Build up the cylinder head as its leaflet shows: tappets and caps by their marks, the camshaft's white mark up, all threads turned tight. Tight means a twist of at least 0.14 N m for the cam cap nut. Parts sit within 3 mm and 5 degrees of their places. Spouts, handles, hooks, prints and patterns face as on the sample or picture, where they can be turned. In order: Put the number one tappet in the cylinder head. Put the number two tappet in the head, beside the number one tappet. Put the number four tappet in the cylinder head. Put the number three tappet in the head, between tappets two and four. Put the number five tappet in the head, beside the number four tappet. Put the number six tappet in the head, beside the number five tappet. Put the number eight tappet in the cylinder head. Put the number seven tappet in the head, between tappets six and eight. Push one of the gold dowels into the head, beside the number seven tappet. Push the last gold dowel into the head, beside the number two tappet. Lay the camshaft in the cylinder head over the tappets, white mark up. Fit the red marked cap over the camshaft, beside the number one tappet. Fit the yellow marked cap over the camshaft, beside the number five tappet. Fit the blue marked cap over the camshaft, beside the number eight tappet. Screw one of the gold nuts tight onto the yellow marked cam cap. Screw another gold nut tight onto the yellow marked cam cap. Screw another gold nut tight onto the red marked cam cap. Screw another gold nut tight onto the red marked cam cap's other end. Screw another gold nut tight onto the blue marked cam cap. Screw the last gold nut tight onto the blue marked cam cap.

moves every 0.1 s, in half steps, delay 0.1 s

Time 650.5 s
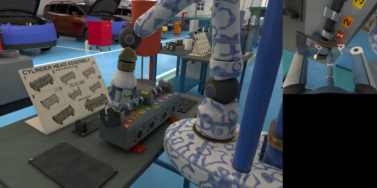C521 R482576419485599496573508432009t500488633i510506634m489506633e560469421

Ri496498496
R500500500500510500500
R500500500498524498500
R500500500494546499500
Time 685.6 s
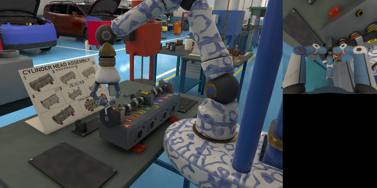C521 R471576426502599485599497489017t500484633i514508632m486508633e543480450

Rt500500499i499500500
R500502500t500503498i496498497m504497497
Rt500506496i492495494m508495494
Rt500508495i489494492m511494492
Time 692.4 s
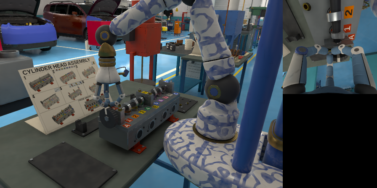C521 R471576426502599485529485406010t500487632i511506633m489506632e543476439

R500500500500522496500
R500500500501544494500t500504498i495497497m504497497
R500500500501566492500i494497496m505496497
R500500500501582490500t500505498i493497496
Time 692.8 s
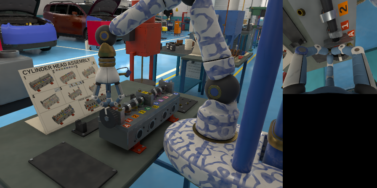C521 R471576426502599485506485401010t500487632i512506632m490507632e542476439

R500500500501590488500t500506497i493496495m506495496
R502500500502588486500
R502500500503582488500t500507496i491495494m507494495
R502500500501572490500
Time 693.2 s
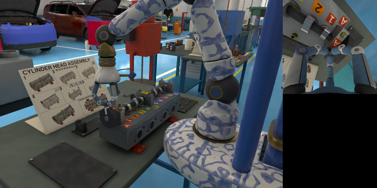C521 R471576427502599485445488417010t500487632i512506632m490507632e542475435

R502500500501564490500t500508495i490495493m508493494
R500500498501558492500i489495492m509491493
R500500500501556492500
R500500500501556492500t500508494i488496491m509491492
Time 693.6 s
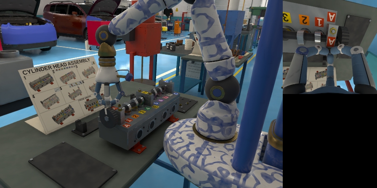C521 R471576427502599485413494451008t500488632i511504632m491507632e542475433

R500500500501556492500t500509494i487496490m510490491
R500500500501556492500
R500500500501554492500t500510493i486496489m511489490
R500500500501556492500t500510492i485496488m511488489
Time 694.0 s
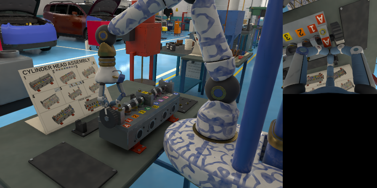C521 R471576427502599485400501490008t500488632i511504632m491507632e542475432

R502500498501556492500
R500500500500492502500t500511491i483495487m512487488
hold
Rt500512490i483495486m514487486
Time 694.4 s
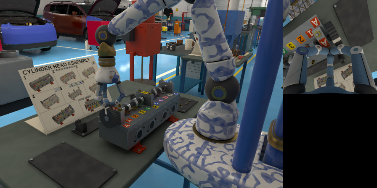C521 R471576427502599485400502503008t500488632i510504632m490507632e542475431

hold
Rt500513490i482494485m516486485
R500500502500502498500
R500500502498510498500t500514489i481493484m517485484
R500500502498518498500t500515488i480493483m517485483
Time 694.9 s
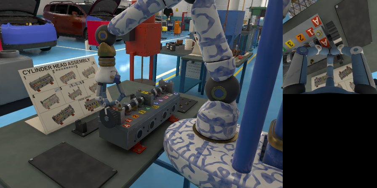C521 R471576427502599485400503504008t500488632i510504632m490507632e542475431

R502500502500524496500
R502500502500524496500t500516487i479493481m518484481
R502500502500516498500
Rt500517486i477492480m519483480
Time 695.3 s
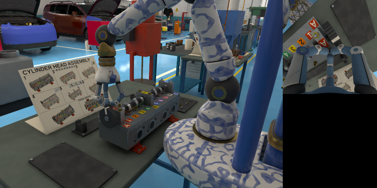C521 R471576427502599484402505519008t500488632i511504632m490507632e542475431

hold
Rt500517485i476492478m520482478
Rt500515488i481492483m518487483
Rt500506496i491497495m507494495
R500498502t500499500i500500501m500500501
R500494500i501501500m499500500
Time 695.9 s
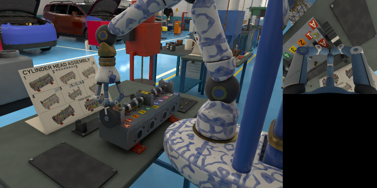C521 R471576427502599484402505520008t500488633i511504632m490507632e542475431

R502492500i500500499m500500499
R502488500t500499500i501500499m499501500
R500486500t500495500i505503500m495503500
R498490500t500493500i506505501m493503501
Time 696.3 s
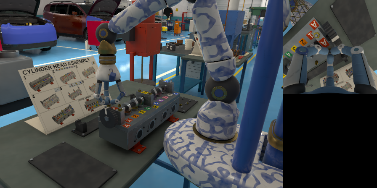C521 R471574427502599484402505521010t500487632i511505632m490507632e543474430

R500496500
hold
hold
R499486494502494500500t500499500i501501500m499501500
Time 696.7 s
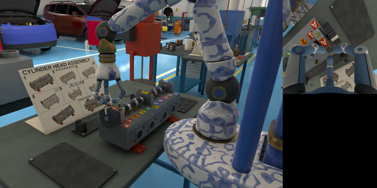C521 R471573427502599484402505521023t500480632i517509633m483510633e543474430

R499474488504486500500t500493501i506504500m494503500
R498476482506474499500t500489501i510506500m490505500
R499484476510460497500
R497488470511448495500t500495500
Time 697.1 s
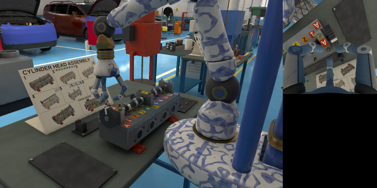C521 R471569424504599488400505507039t500472633i523513633m477513633e544474429

R498490466511442495500
R498498468511440493500
R499508470511438491500
R498520480509436489500
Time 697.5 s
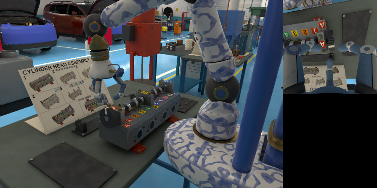C521 R471568417511599500407511465046t500469633i527515633m473515633e540475427

R499530492509438487500
R500532496506444485500
R502528496506452485500
R502524498505462489500
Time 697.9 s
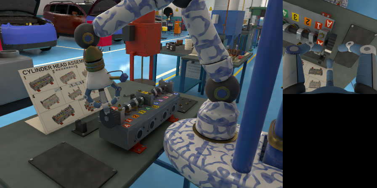C521 R471574416518598512432521430046t500469633i527515633m473515633e533478427

R502522500503474492500t500501500i497498500m503499500
R500514500502486496500t500507500i492496500m508496500
R500506500t500510500i489494500m511494500
Rt500512500i489494500m511494500
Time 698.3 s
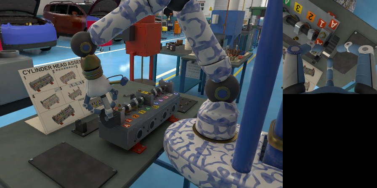C521 R472578416521596517446526420037t500473633i522513633m478513633e528480427

R500500500t500501499i498499499m502499499
Rt500502496i496497495m504497495
Rt500507494i492494492m508494492
Rt500510494i489493492m510493492
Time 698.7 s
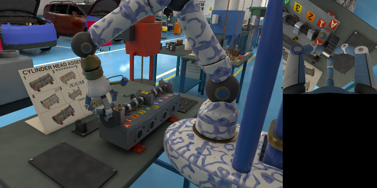C521 R472578415521596517446526420024t500477632i516510631m485510631e528480427

R502498500502500504500i492494494
R504498498505500508500t500512494i493493495m508493495
R504498498507500511500t500513494i494493497m506493497
R504498498507500511500
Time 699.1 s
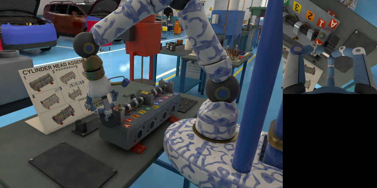C521 R472578415517597519445525420015t500478632i508509627m492509627e530480426

R504500498507500509500
R504500498507500509500
hold
hold
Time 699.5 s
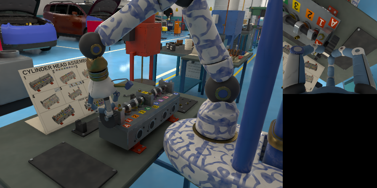C521 R472578415510597524443525422015t500478633i508509628m492509628e533477424

hold
Ri495494496m505494496
R500498500t500508495i501497499m499497499
Rt500499498i511503503m489503503
Rt500492501i518507505m482507505
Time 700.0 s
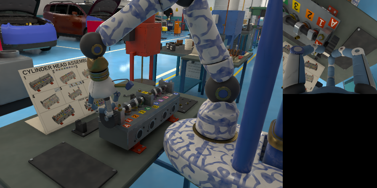C521 R472578415510597524443525422015t500478633i507509628m493509628e534477424

Rt500490501i519508504m481508505
Rt500492500i512505502m488505502
Rt500497499i505501500
Rt500500499m498500500
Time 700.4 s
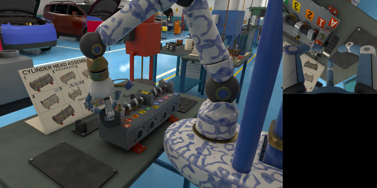C521 R472578415510597524443525422047t500468633i526516633m474516632e534477424

R500496500
R502470500500502500500t500501500
R508446503500502502500
R527444527498502502500
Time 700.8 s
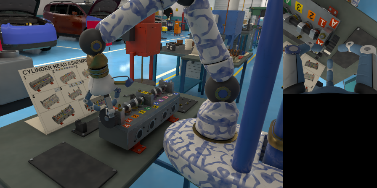C521 R472574415510597524442525422047t500469633i527515632m473516632e535477424

R548458555496504502500t500501500i498499500m502499500
R563478576496504502500t500507500i493496500m507496500
R572492583496504500500t500510500i491495500m510494500
R574498586496504500500t500506500i496498500m504497500
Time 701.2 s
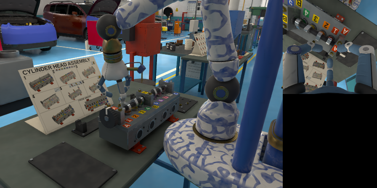C521 R483566427508597521440521423038t500473633i523513632m477514633e550471422

R574498588496504500500t500504500i496498500m504497500
R574500586498504500500t500502500
R574502586498504500500t500503500
R574502586496504500500t500501498i496498498m504498498
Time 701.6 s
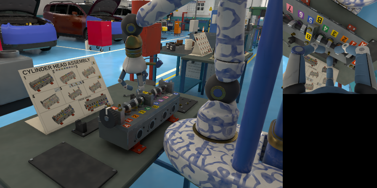C521 R498566446506598518438518424027t500479633i518511632m482510633e565469418

R576502586496504500500t500501500i499499500m501500500
R574502586498504502500t500502499i496497498m504498498
R574502586498504500500t500500501i501500501m499501501
R574502588498504500500
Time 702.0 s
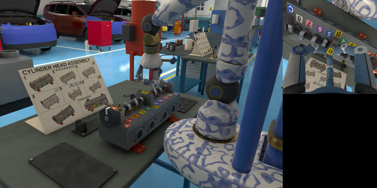C521 R514567464505599515435514425021t500481632i515509631m485509631e572469414

R574502588498504500500m498501501
R574502588498504500500
R574502588496504500500
R572502589496504500500
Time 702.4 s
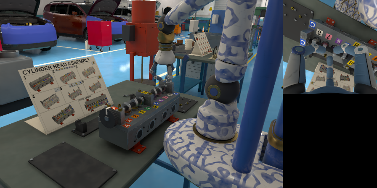C521 R530567483504599511433511427024t500480633i517509632m483510632e573469416

R572502589498504500500
R572506589498504500500
R574510590498504500500
R572516589498504500500
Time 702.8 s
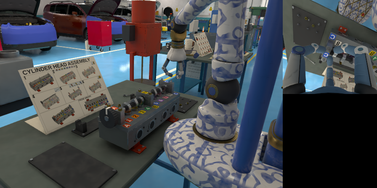C521 R545568501502600508431507428024t500480633i517510632m483510632e568469425

R572524587496504500500
R570536585496504500500
R566546583498504500500e488528592
R559562574498504500500e496534593
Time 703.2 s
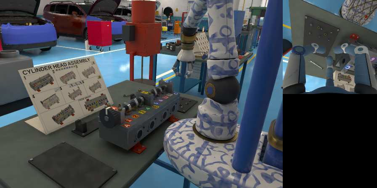C521 R561574519501600505429504430024t500480633i517510632m483510632e563472441

R549578563498504500500
R535594546496504500500
R522604532496504500500
R510602517498504500500
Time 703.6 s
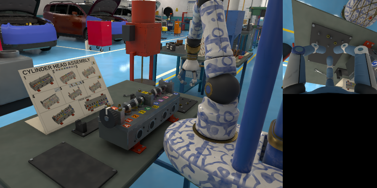C521 R570592530500600501427501432024t500480633i517510632m483510632e563480460

R501592506
R498574500498502500500
R498554500
R498530500
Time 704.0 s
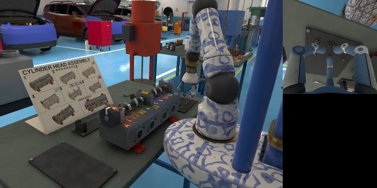C521 R571609532500600499425500434024t500480633i517510632m483510632e563489473

hold
hold
hold
R500514502500510500500t500502499i499499499m501499499
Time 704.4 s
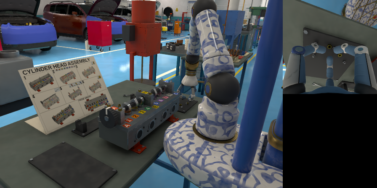C521 R571612532500600500425500434024t500480633i517510632m483510632e563491475

R500528502500520502500t500504498i496498498m504498498
R498536502500516502500t500501500i499500500m501500500
R498534500t500502499i497499499m503499499
R500522500502502500500t500503501i497499501m502499501
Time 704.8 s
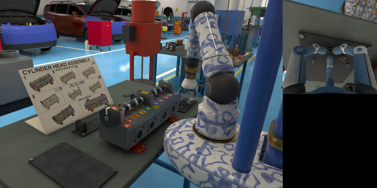C521 R571618532499600500419499441019t500482632i515509632m485509631e562493478

R500510500t500504501i497498501m503498501
Rt500504501i497499501m503498501
Rt500504500i496498500m504498500
Rt500504500i496498500m504497500
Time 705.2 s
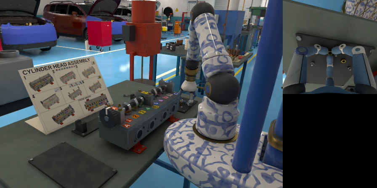C521 R571620532499600500419500442012t500487632i513507632m488507632e562495479

Rt500499500i499500500m500499500
R500502500t500501499i497499498m503498498
Rt500503497i494498496m505497496
R500498500t500505497i492497495m507496495
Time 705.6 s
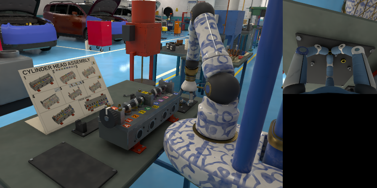C521 R571620532499600501419500442010t500487632i512506632m489506632e562495479

R500486500
R500468500i493497496
R498444500t500503498i495498497m505498497
R498428496i496498498m504499498e490466463
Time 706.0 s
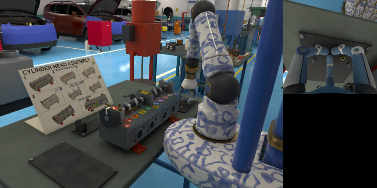C521 R571615532499600501419500442008t500488632i511506632m490506632e563493477

R487424487498496500500i496498497e489462453
R475430477498490500500i496497497m504498497
R468436469500478498500t500503498i495497496m505497496
R464442466500464500500t500504498
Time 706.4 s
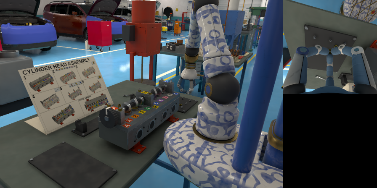C521 R568600529499600501422500438008t500488632i511506632m490506632e561485467

R457442458498454500500i495496496
R450438451498448500500
R444434448500446500500
R444434446500446500500t500504497
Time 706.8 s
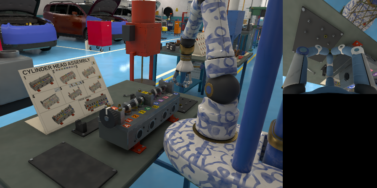C521 R558587519499600501448500415008t500489632i511506632m490506632e562477454

R444436446498444500500
R446438448498446500500
R448444451498452500500
R455458457498458500500
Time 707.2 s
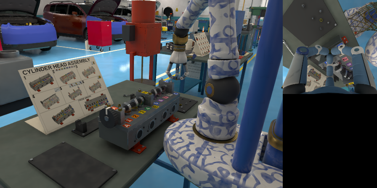C521 R546573508499600501485501401008t500489632i511506632m490506632e564471439

R466482470498468500500
R480504482498478500500
R489508491t500502499i497497498m503499498
hold
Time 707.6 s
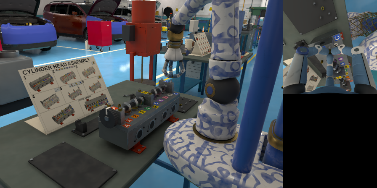C521 R540570502499600500506500400008t500489632i511506632m490506632e565470433

hold
Rt500502498
R500502500
R500510500500494500500
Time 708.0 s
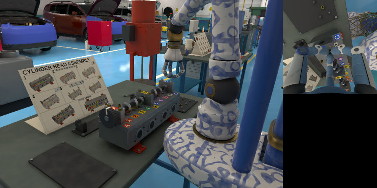C521 R539570502499600500506500400008t500488632i511506632m490506632e565470433

R500518500500490500500
R500518500500488500500
R500514500500488500500
R500512500500492500500
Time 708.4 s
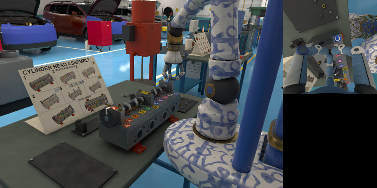C521 R539574502499600499513500401008t500488632i511505632m490506632e564470434

R500512500
R500508500
hold
Rt500503498i496496497m504498497
Rt500504498
R500504500500508500500t500505497i494495495m506496496
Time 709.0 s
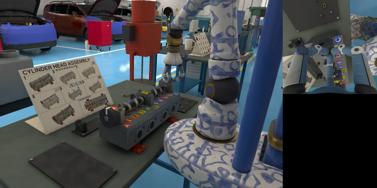C521 R539575502499600500516500401008t500488631i511505631m490506631e564471435

R500504500500546500500t500506496i492494494m508495495
R500504500500588500500t500507496
R500504502500610500500
R500504500500614500500m508495494
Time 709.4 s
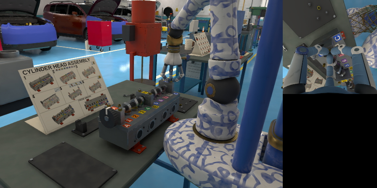C521 R539575502499600500484500401008t500488631i511505631m490506631e564471435

R500504500500614500500
R500504500500614500500
R500504500500616500500
R500504500498616500500
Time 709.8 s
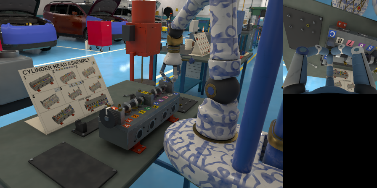C521 R539575502499600500416500445008t500488631i511505631m490506631e563471435

R500504500498614500500
R500504500500616500500
R500504500500616500500
R500504500500616500500
